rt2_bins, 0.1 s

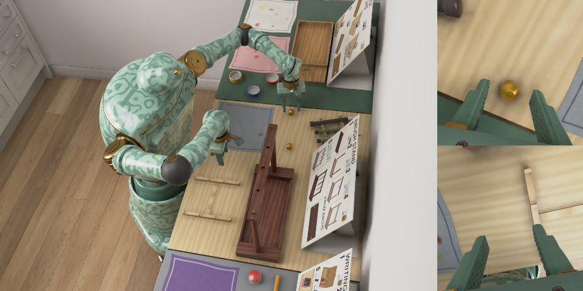R 375 -3 120, 0 1 -100, 25 -97 -1, 52. L 488 382 35, 10 -19 -98, -89 -46 0, 48. Base. Camera 1033 -888 1627, -37 49 -79, 87 47 -12

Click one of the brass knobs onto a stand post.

0 128 128 128 128 128 128 133 128 128 124 128 128 128 143 128 128 128
